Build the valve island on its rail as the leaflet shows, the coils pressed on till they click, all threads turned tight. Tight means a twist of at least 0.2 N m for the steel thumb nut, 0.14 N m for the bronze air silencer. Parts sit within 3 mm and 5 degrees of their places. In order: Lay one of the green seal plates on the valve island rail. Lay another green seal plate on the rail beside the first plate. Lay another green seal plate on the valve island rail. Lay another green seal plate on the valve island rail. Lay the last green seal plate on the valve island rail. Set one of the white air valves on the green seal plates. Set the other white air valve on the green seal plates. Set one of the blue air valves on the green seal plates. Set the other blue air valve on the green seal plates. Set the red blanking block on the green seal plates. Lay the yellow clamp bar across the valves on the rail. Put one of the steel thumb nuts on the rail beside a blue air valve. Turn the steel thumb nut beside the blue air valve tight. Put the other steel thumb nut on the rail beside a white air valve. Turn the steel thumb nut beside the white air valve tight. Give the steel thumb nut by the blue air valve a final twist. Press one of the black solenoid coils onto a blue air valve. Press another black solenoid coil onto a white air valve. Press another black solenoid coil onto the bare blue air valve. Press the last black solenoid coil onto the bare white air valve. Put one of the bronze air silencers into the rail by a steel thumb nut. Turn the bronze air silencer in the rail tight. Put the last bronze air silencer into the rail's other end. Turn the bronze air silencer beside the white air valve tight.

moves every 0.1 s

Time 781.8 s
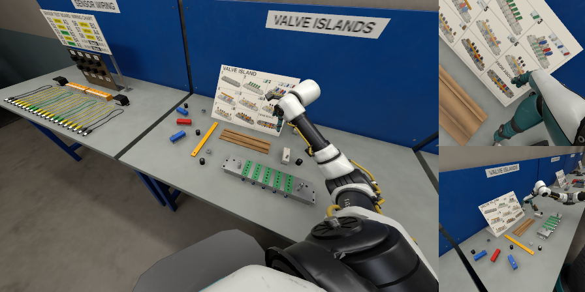C547 R572608388500600500514500599096t515489623i524604625m506604626r490540566l479539559e596595296 E477546

B495484520
B496487516
B497492511
B498496505
hold
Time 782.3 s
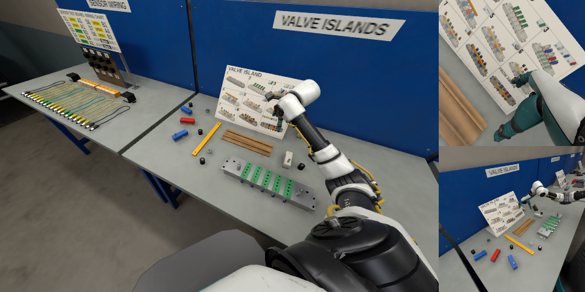C547 R572608388500600500514500599096t515489623i524604625m506604626r490540566l479539559e595595296 E477546

hold
hold
hold
R501499499500501500500
R505498496500506500500
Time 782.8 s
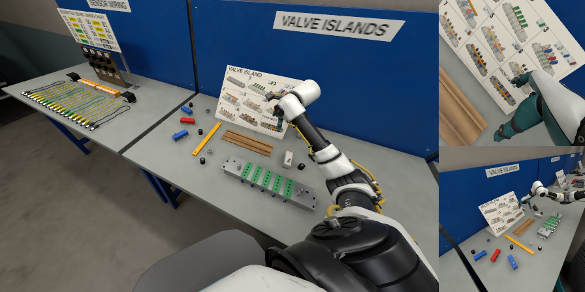C547 R572608388500600500514500599096t515489623i524604625m506604626r490540566l479539559e596595296 E477546

R511498493500513500500
R518498491500520500500
R523498490500525500500
R527500492500528500500
R530503497500526500500
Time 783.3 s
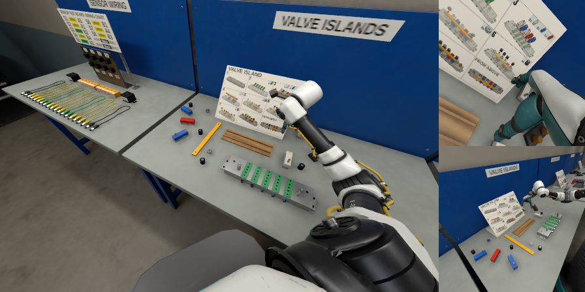C547 R583608384500600500550500587096t515489623i524604625m506604626r490540566l479539559e599593294 E477546

R538507507500517500500
R547511517
R551514524
R549515529
R544515529
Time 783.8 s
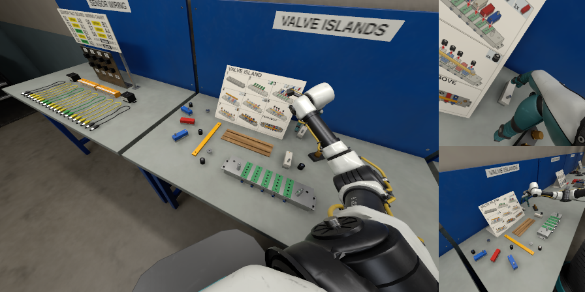C547 R604614392499600499563501578096t515489623i524604625m506604626r490540566l479539560e598591297 E477546

R539516527
R526516518
R515515510
R506509503
hold
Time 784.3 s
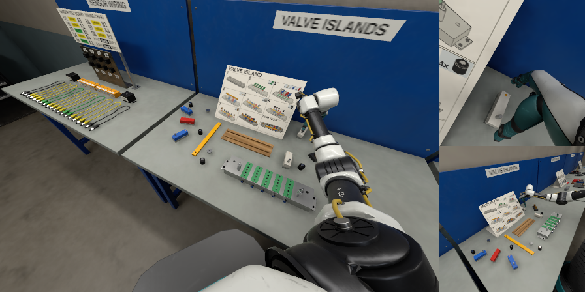C547 R620623403499600499562501578096t515489623i524604625m506604626r490540566l479539560e589592305 E477546

hold
hold
R499506499
R500514499
R500519499
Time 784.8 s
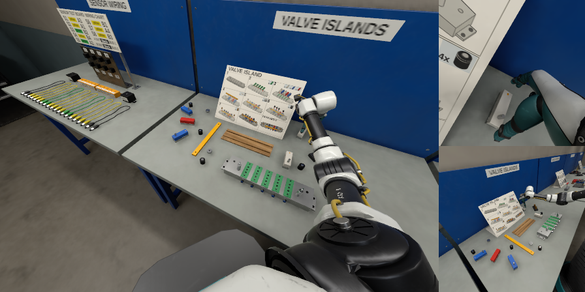C547 R620627403500600500562500578096t515489623i524604625m506604626r490540566l479539560e588593305 E477546

R500519498
R500517498
R500514498
R499507498
hold
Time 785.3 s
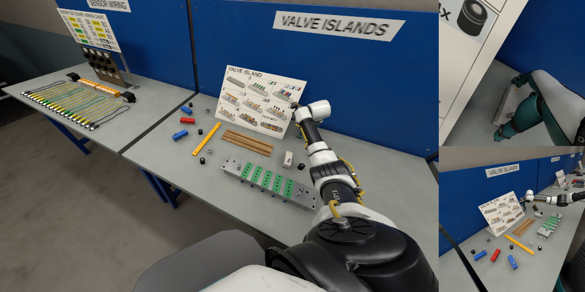C547 R620636403500600500562500578096t515489623i524604625m506604626r490540566l479539560e587596304 E477546

hold
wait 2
Rt500509501i500495501m500495500
Rt500513501i500488501m500489500
Rt500509501i500489500m500489500
Rt500501500i500497499m500496500
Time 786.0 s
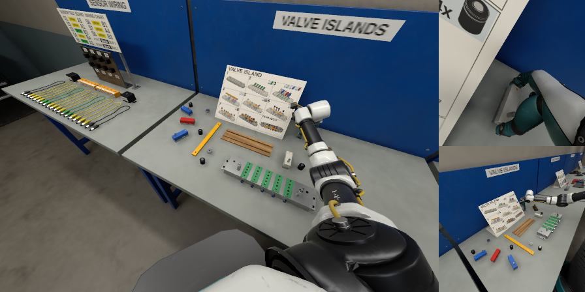C547 R620636403500600500562500578081t515498624i524595626m506595626r490540566l479539560e587596304 E477546

Rt500502500i500502500
Rt500514501i500497501m500496500r500500499l500500499
Rt501525500i499490501m500489499r500500497l500500497
Rt501531499i499485501m500484499l501500497
Rr500500497
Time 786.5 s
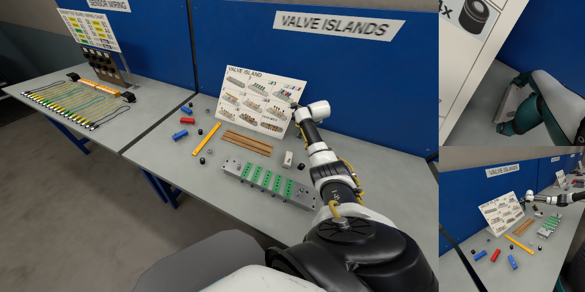C547 R620636403500600500562500578078t515501625i524595626m507595625r490540563l479539557e587596304 E477546

R499495498t501530498i499485501m499483499r500500497l501501498
R499490498l500500498
R500478498r500500497l500500498
R500466499l500500498
R499452499r499500497l500501498
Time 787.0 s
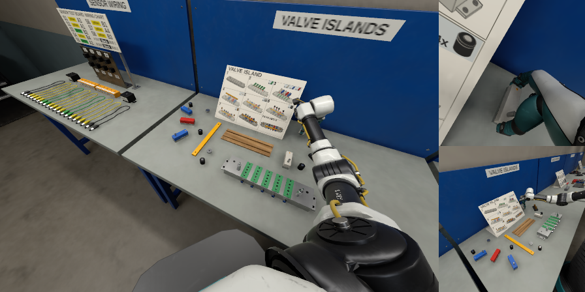C547 R620631403500600500562500578078t515501625i523595626m506594625r491540560l479540554e588593304 E477546

R499445498
R499451498r500501498l500501498
R499463498
R499480498
R500491498r499501499l500501499
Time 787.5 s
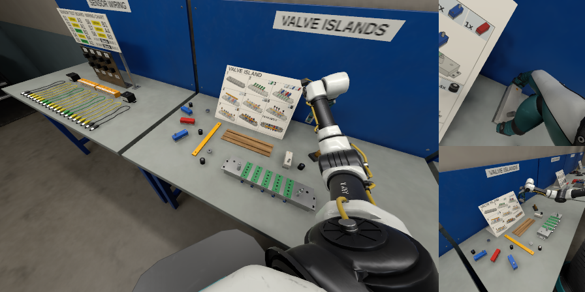C547 R620608403500600500562500578078t515501625i523595626m506594625r490541557l478541551e590586308 E477546

hold
hold
R499498498t500530498m500484499r500502499 B499500500
B493500495
B481499486
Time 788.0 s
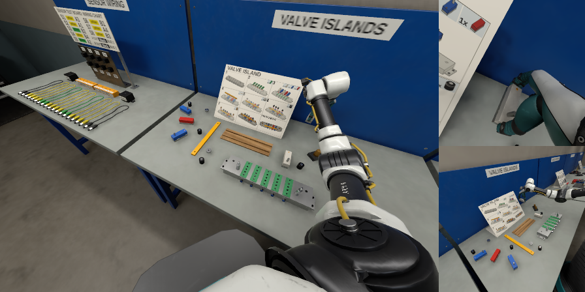C548 R621608402500600499562501578078t515501625i523595626m506594625r490543556l478542551e590586308 E477546

B467499477
B455499469
B446499462
R500496495501500500500 B442499459
B440499458
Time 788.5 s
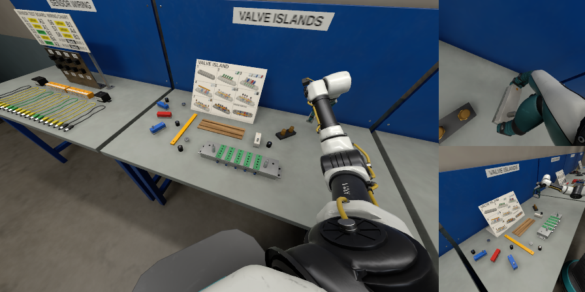C547 R621608402500600500562500578078t514501625i523595626m506595625r490543556l478542551e590586307 E477546

B441499458
B447499462
B455499468
B466500476
B478500484
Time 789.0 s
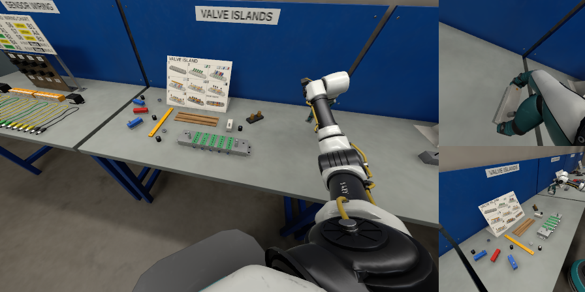C547 R620608404500600501562500578078t514501625i523595626m506595625r490543556l478542551e587587312 E477546

hold
R497500503
hold
hold
hold
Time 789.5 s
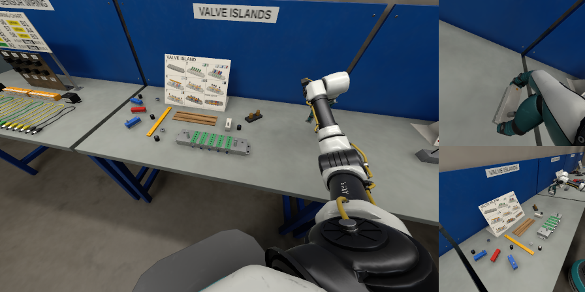C548 R620608403500600500562500578078t514501625i523595626m506595625r490543556l478542551e590586307 E477546

hold
hold
hold
R498499499500499500500
R492503497500493500500
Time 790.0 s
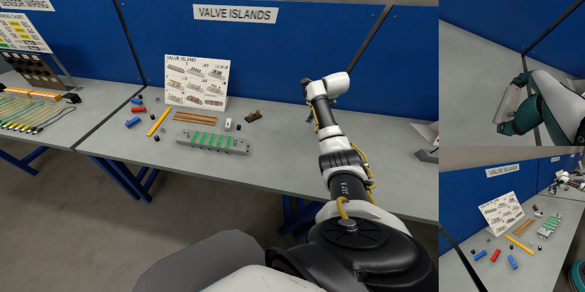C547 R620608403500600500562500579078t514501625i523595626m506595625r490543556l478542551e590586308 E477546

R484508494500486500500
R476513491500478500500
R470518490500472500500
R466521490500469500500
R464521491500468501500t502530498
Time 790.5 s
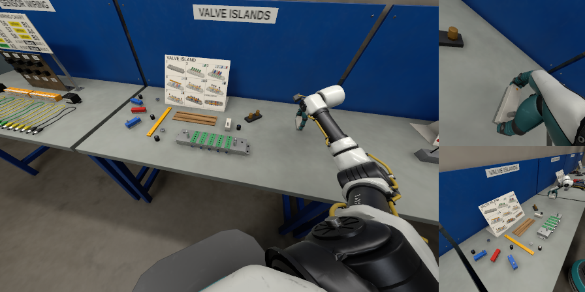C547 R605619399501600500519500598078t514501625i523595626m506595625r490543556l478542551e600587297 E477546

R463519491500467501500
R464516490500467501500
R465512490501468501500
R464510491501467501500
R464506491500468501500
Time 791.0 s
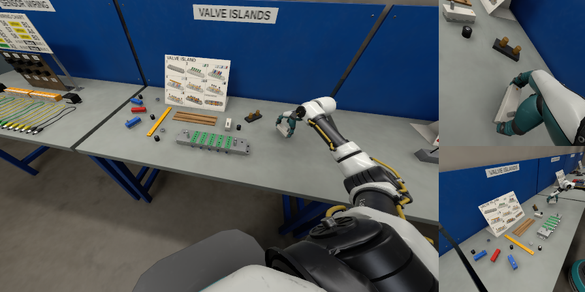C547 R587627395500600500460500592078t515501625i523595626m506595625r490543556l478542551e603587293 E477546

R464503491500467501500
R464500491500467500500
R464498491500468500500
R466498491500470500500
R469499491500472501500
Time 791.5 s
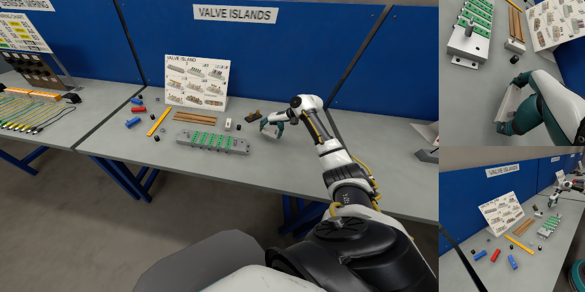C547 R568628390500600500416500555078t515501625i523595626m506595625r490543556l478542551e594593300 E477546

R476503493500478501500
R486507495500487500500
R494505497499494500500
R498500498
hold
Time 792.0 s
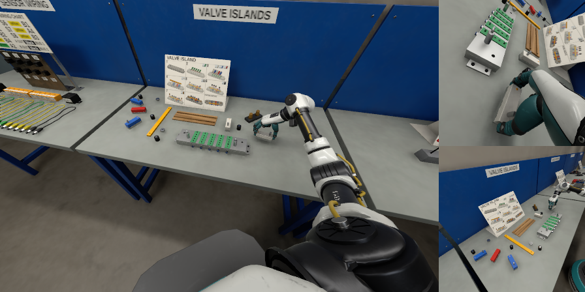C547 R563631389500600500408500539078t515501625i523595626m506595625r490543556l478542551e587596304 E477546

hold
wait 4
R500502498
R500507498
R500510498
R500508498501500499500
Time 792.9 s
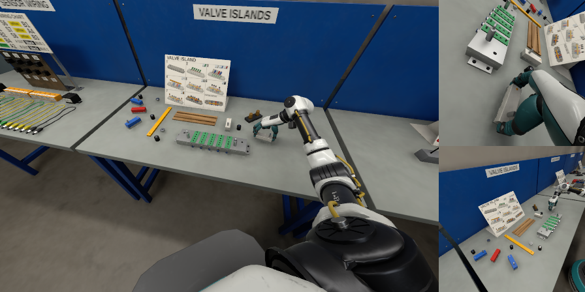C547 R563634389500600500408500539078t515501625i523595626m506595625r490543556l478542551e587597303 E477546

R500504498
hold
hold
R499499499t501515501i500493501m500492500
Rt500499500i500499500m500499500
Rt500498500i500502500m500502500
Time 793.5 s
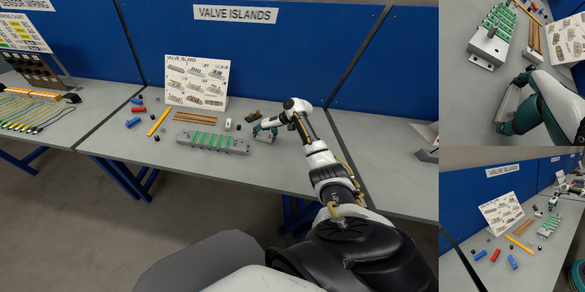C547 R564636389500600500408500539080t515500625i523595626m506595626r490543556l478542551e587598303 E477546

Rt500497500i500504500m500504500
Rt500491499i500510499m500510500r500499502l500499501
Rt500491499i500507499m500508500r500496504l501497503
Rt500494499r500499505l500499504
Rr500499503l500499503
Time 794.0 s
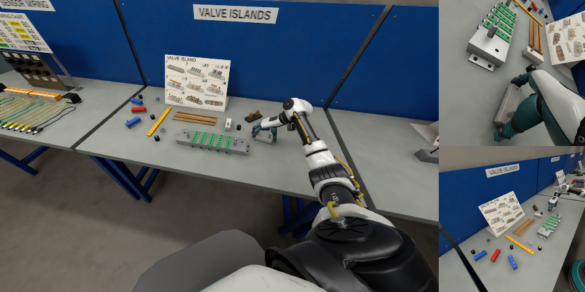C547 R564636389500600500408500539096t515489623i523602625m506604626r490540559l478540553e587598303 E477546

Rr500501505l501499505
hold
Ri501504499l501500504
Rr500500502l500500502
R500491498
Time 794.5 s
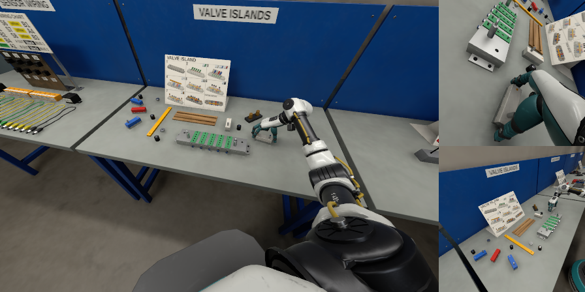C547 R564636389500600500408500539096t515489623i524603625m506604626r490541565l479539559e587598303 E477546

R499478498i500501500r500499501
R499467499500504500500r500499501
R500464499500511500500
R500472498500512501500
R500485498500507501500
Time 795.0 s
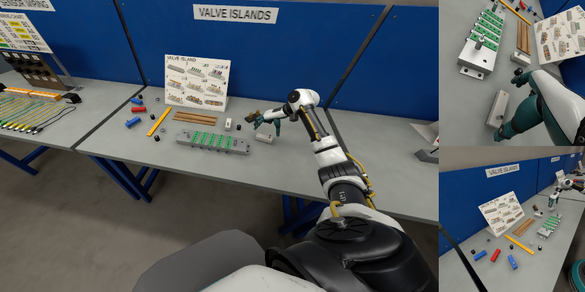C547 R564622389500600500413500550096t515489623i524604625m506605626r490540566l479539560e592593302 E477546

R499496499500502500500
hold
R499498499
R500497498500503500500t500515501i500487501m500489500
R500495498500509500500
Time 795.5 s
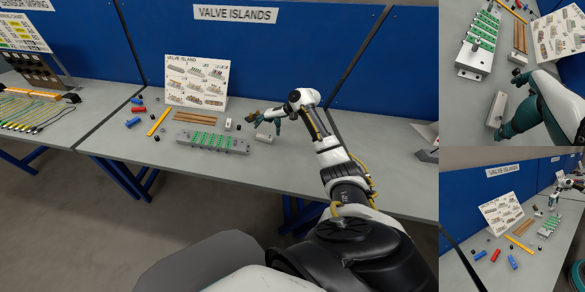C547 R564622389500600500415500553093t515493624i524601626m506602626r490540566l479539560e593593301 E477546

R500495498500516500500t500513500i500489500m500489500
R500495498500522500500t500510500i500491500m500489500
R501495499501526500500t500512500i500490500m500488500
R501496499501528500500t500507500i500490500m500488500
R500497498500528500500t500504500i500497500m500495500
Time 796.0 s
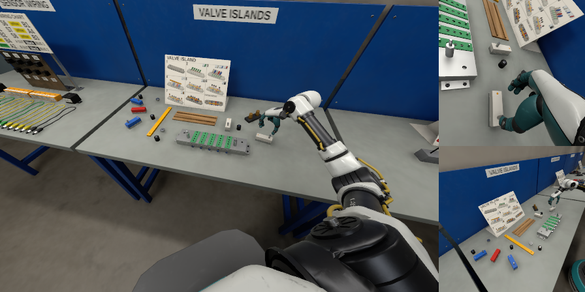C547 R564620389500600500443500582053t515513625i524581626m506582626r490540566l479539560e599592295 E477546

R500498498500529500500t500502500i500496500m500495500
R500498499500529500500t500501500m500498500
R500499499500529500500t501510499i499493499m500494499r500500498l500500499
R500499499500529499500t500504499i500497499m500497499r500500499l501500500
R501499499500529499500t500499500i500501500m500500499r500500501
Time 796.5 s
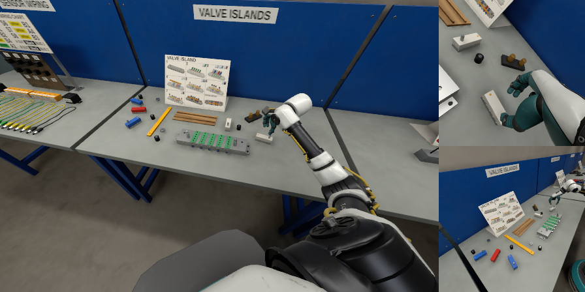C547 R565620389500600500493500600040t515520624i523575625m506575625r490540565l479539559e593601294 E477546

R500500499500528500500t500496500m500502500r500500501l500500501
R500502499500527500500i500502500
R500504499499522499500t500499500
R500506499499515499500
R499506499500508499500
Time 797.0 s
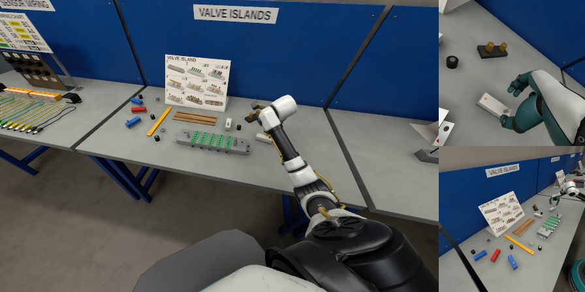C547 R566622389500600500536500593046t515516624i524578625m506577625r490540566l478539560e577611297 E477546

R499502498500503500500
R499499498500501500500
hold
hold
R500506499
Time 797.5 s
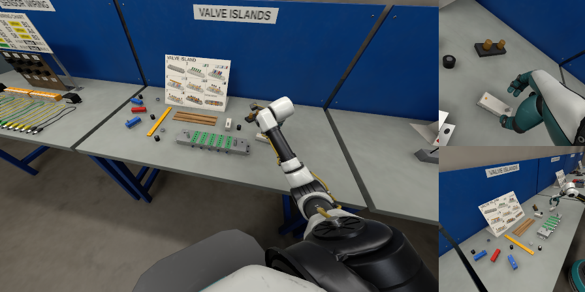C547 R566623389500600500539500592046t515516624i524578625m506577625r490540566l478539560e576612297 E477546

R500514499
R500518498
R499519498
R499517498
R499514499
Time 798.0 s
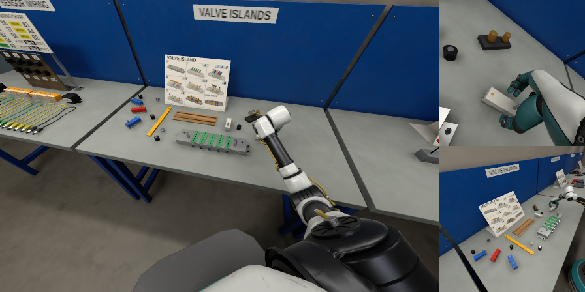C547 R566633388500600500539500592046t515516624i524578625m506577625r490540566l478539560e575615293 E477546

R500507499
hold
hold
hold
Rt500506500i500494500m500495500
Rt500512500i500488500m500489500
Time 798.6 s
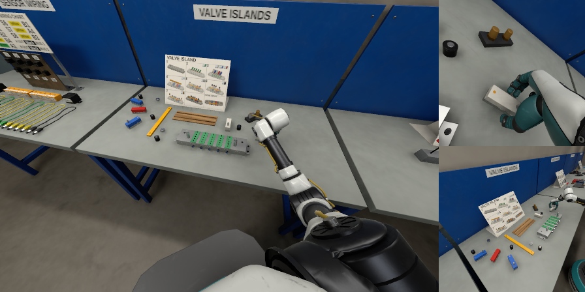C547 R566635388500600500539500592040t515519624i524574625m506574625r490540566l478539560e575616292 E477546

Rt500512500i500488500m500489500
Rt500510500i500490500m500490500
Rt500504499i500498499m500498499l500500499
Rt501514496i499494498m500495498r500500497l501500497
Rt502525491i498489496m499491495
Rt503525491i498488496m499489495r500500497l501501497
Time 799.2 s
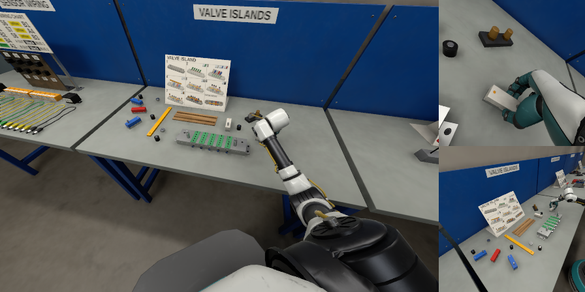C547 R566635388500600500539500592023t515528624i524566625m506566625r490540564l479539558e575616292 E477546

Rt503526491i498485496m499486495r500500497l501501497
R499495499t503525491
R499490499r500500497l500500498
R499480499m500488495r500500497l500500498
R499469499
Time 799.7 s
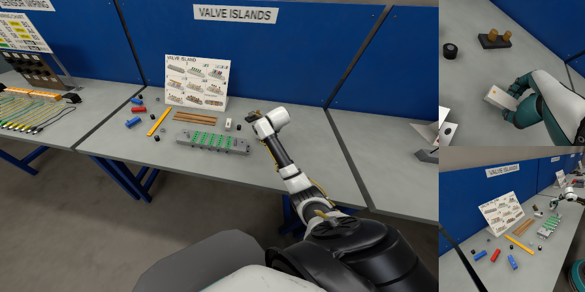C547 R566632388500600500539500592022t515528624i523566625m506565625r490540559l479540554e575615293 E477546

R496455499500498500500r500501498l500501498
R489447499500494500500
R473453499500486500500
R457465499500477500500r499501499l500501499
R446481499500472500500
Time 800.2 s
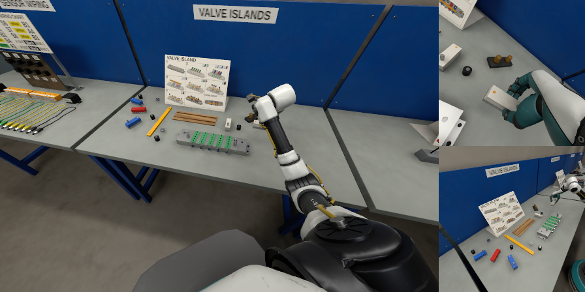C547 R555610388500600500519500598022t515528624i523566625m506566625r490541557l479541552e569610303 E477546

R444492499500470500500
R443498499500469500500r500501499
R443498499500469500500
R444498499500469500500
R444497499500469501500
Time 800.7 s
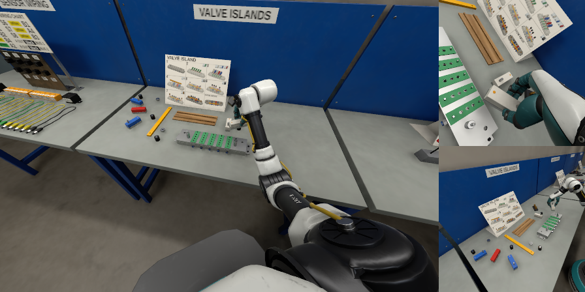C547 R528609388501600500469500595022t515528624i523566625m506566625r490542556l478542551e549611307 E477546

R443498499500469501500
R443498499500469500500
R444498499500470500500
R443497499500469501500
R444498499500469501500
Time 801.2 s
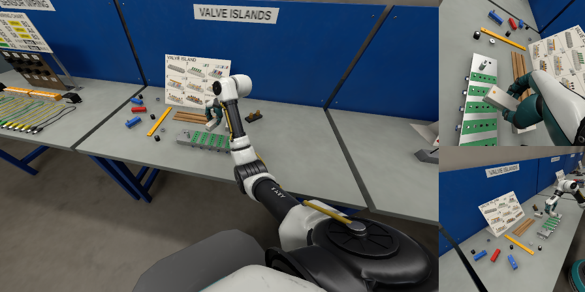C547 R495609389501600500418501558022t515528624i523566625m506566625r490542556l478542551e528604312 E477546

R446501498501470501500
R454511498501475500500
R464521498500481500500
R480526499500489501500
R494524499
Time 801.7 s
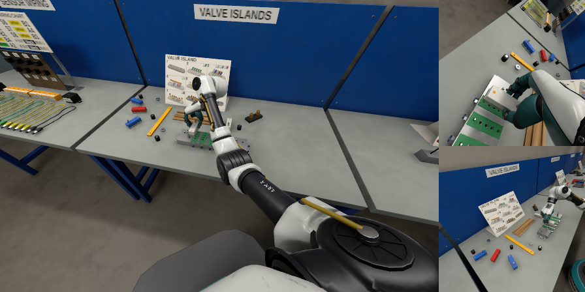C547 R474617388500600500402500520022t515528624i523566625m506566625r490542556l478542551e516596314 E477546

R501515499
hold
R500498498
hold
hold
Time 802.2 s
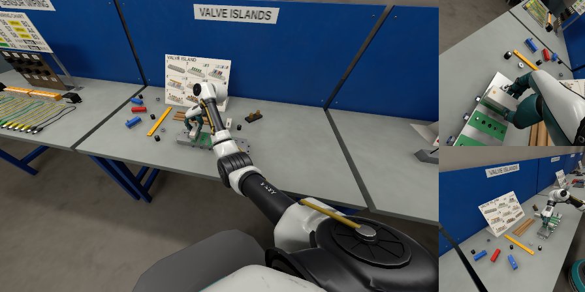C547 R474622388500600500402500520022t515528624i523566625m506566625r490542556l478542551e516598313 E477546

R500501500
R500504501
R500505500
R500504499
R500503498
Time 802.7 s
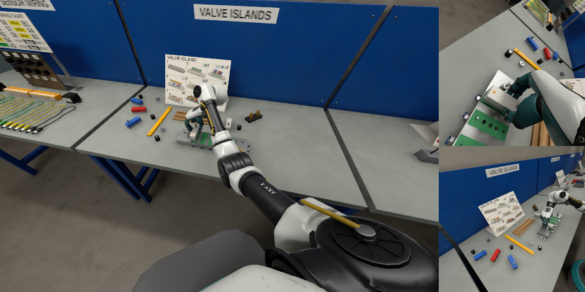C547 R474624389500600500402500520022t515528624i523566625m506566625r490542556l478542551e517598313 E477546

R499502498
R499501499
hold
hold
hold
R500499498t501513496i499493498m500494498
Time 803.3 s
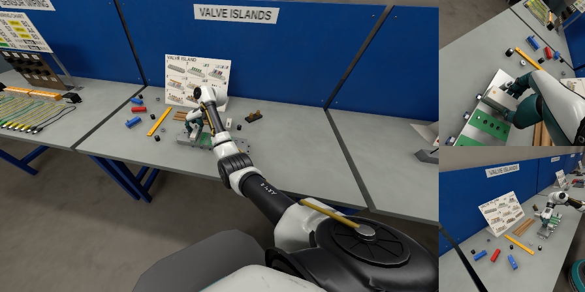C547 R474626389500600500402500520022t515528624i523566625m506566625r490542556l478542551e517599313 E477546

R500500498t501500500i500500501m500499500
Rt500498500i500502500m500502500
R499499499500499499500t500497500i500504500m500504500
Rt500491500i500511499m500511500r500499502l500499501
R499497498t500489500i500513499r500499504l500499504
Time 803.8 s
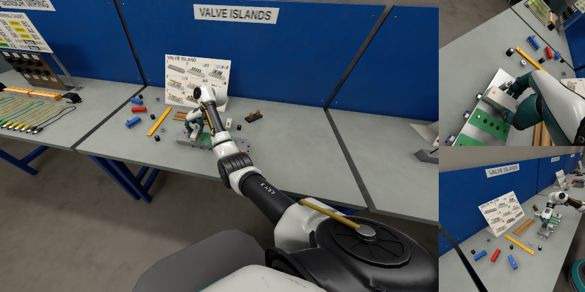C547 R474626389500600500402500520032t515523624i523569625m506571625r490542557l478541551e516598313 E477546

R499489498t500493500i500513499l500499503
R499478498i501509500r500499506l501499505
R499467498
R500463498i501498500r500499505l501499504
R500466499i500495500r500500502l500500502
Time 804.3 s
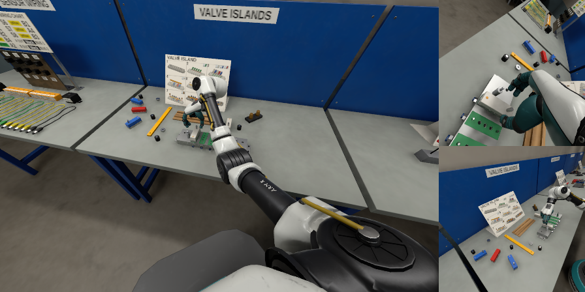C547 R474614389500600500402500520049t515516624i524582625m506578625r490540564l479539558e515594315 E477546

R500474499r500500502
R500486498l500500501
R499494499
hold
hold
